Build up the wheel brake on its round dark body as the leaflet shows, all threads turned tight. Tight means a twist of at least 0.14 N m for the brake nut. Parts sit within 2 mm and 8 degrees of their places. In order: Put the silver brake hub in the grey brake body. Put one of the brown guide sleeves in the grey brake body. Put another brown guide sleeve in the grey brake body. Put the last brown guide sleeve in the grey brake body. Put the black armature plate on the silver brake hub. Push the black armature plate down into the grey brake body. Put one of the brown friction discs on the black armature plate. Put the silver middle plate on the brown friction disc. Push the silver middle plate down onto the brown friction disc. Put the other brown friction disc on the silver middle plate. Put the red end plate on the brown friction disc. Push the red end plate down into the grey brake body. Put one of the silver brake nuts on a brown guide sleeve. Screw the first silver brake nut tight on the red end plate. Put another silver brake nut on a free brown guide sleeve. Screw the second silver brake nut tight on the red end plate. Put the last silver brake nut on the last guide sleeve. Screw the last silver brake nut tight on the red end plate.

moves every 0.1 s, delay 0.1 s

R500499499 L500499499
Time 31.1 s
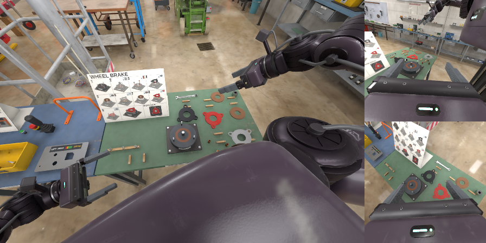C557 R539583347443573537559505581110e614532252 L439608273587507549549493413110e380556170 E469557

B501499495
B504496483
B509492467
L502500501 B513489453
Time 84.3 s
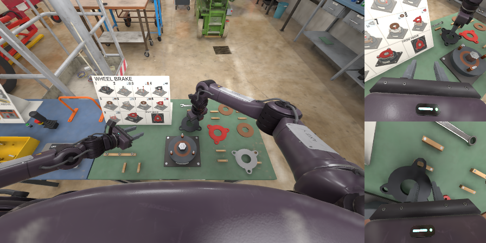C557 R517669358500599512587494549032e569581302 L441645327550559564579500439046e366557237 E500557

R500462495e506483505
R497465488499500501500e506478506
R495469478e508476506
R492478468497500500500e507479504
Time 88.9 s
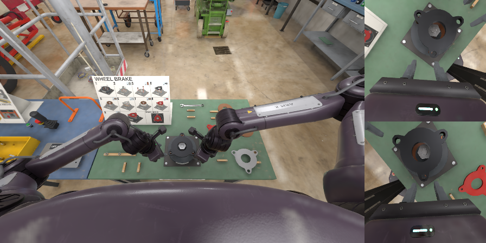C557 R515651299479597512550500586045e597553296 L473650301526595518553501415046e387594264 E500557

R500499499500500500500 L505501492497502504500e508487526
R499499499
hold
hold
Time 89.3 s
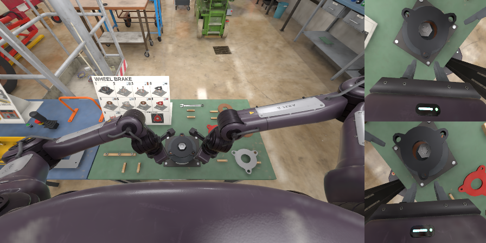C557 R515651299479597512550500587045e598553296 L476651298521597513550501414046e391590275 E500557

hold
hold
R494504502 L506505503e503498506
R488509505 L511509506e506496512
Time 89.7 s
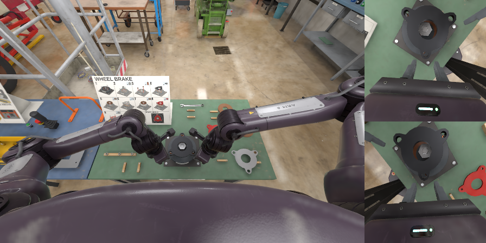C557 R515651299479597512550500587045e598553296 L476651298521597513550500414046e391590275 E500557

R489511505 L510511505500501500500e506497510
R492511503 L506510503e504499505
R496506501 L503506501e502500502
hold
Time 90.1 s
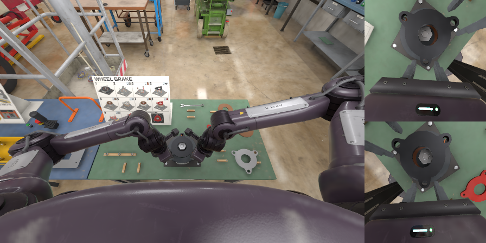C557 R511656301479597512550500587045e593556299 L480656301521597512550500413046e394589279 E500557

hold
R500499498500500500460 L501499499500500500460
R500500499500500500460 L500499499500500500460
R500500500500500500460 L500499499500500500460
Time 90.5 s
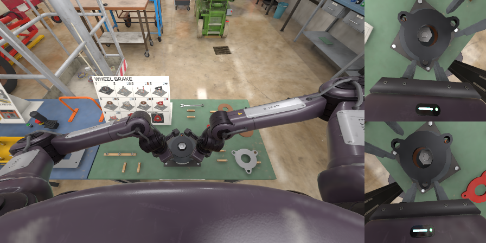C557 R510656301479597512550500587045e592557299 L481656301521597512550500413046e394589279 E500557

L500500499500500500460
R501499499501500500468 L500500499500500500469
hold
hold
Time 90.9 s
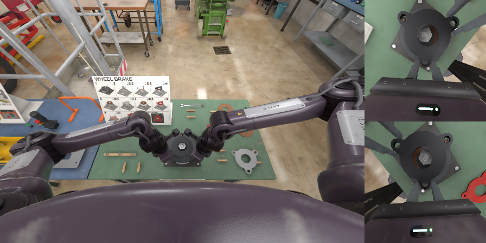C557 R511656301479597512550500587031e592557299 L481656301521597512550500413031e394589279 E500557

R500499499
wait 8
R500497500 L500498500
R500495501 L501496501e500494506
R500495504 L501496504e500491508
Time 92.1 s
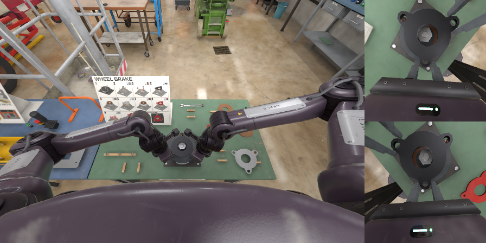C557 R511656301479597512550500587031e592556299 L480656301521597512550500413030e394588280 E500557

R500497506 L502497506e500493507
R500503504 L502502504e500495505
R500508501 L501507500e499496502
R499509499 L501509499e498497501
